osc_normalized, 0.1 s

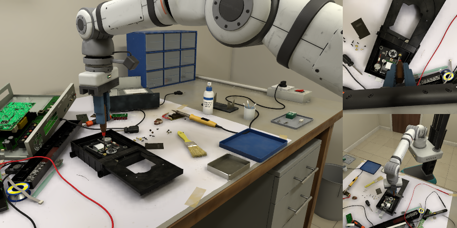R 540 559 127, 0 0 -100, -97 23 0, 15. Camera -95 372 363, 94 2 -33, 3 -100 1

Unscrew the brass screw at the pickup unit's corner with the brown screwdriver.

[0.001, 0.000, -0.016, -0.002, 0.004, 0.048, 0.90]
